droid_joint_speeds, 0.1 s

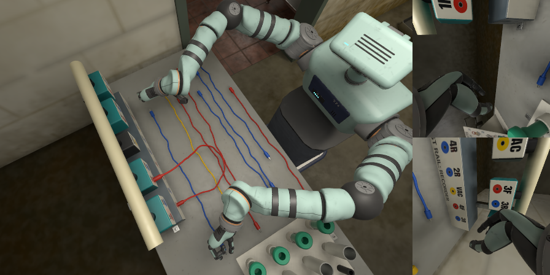R joints 126 62 -112 75 85 -81 53, 719 -372 188, 2 -72 -70, 100 3 0, 12, tips 13 22 105, 13 57 105, 5 37 62. L joints 127 42 -111 61 93 -87 58, 745 247 188, 3 72 -70, -100 4 1, 11, tips 13 -22 104, 13 -57 105, 5 -36 63. Torso joints 129. Base. Camera 729 133 912, -15 -30 -94, -87 50 -2

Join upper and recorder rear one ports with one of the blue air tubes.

[-0.24, -0.03, -0.10, 0.14, -0.32, 0.19, 0.35, 0.85, 0.000, 0.000, 0.000, 0.000, 0.000, 0.000, 0.000, 0.000, 0.000, -0.15, -0.01, -0.20, 0.23, -0.22, 0.20, 0.36, 0.86, 0.000, 0.000, 0.000, 0.000, 0.000, 0.000, 0.000, 0.000, 0.000, -0.020, 0.000, 0.000, 0.00]
